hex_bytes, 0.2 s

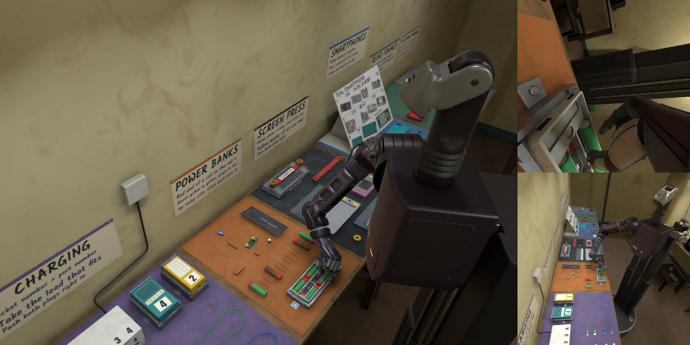R 224 1021 782, -29 79 -54, 78 -13 -61, 14, tips 13 20 105, 13 58 105, 6 36 59, -9 35 52, -19 33 46. Base. Camera 1885, 1 62 79, 100 -2 0

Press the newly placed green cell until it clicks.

7D480A7BC9128128A0D2D8008008008008008008008008008017FB80F80B7F480C800800800
